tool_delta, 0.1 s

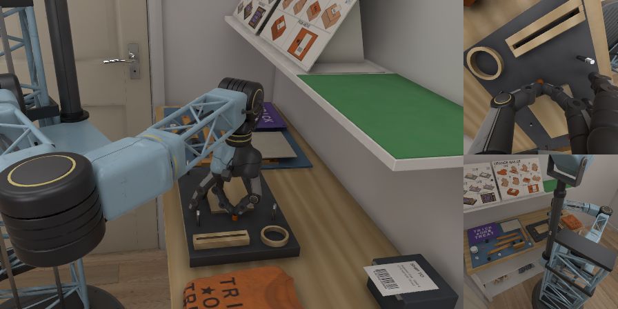R 31 558 829, 1 100 0, -95 1 32, 0, tips 0 -9 174, 30 98 175, 0 9 177, -30 98 175. Base. Camera 621, 2 45 89, 100 -4 0

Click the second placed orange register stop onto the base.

R500499496499500500500t500491499i500521487m500504497r500521487 B500500500
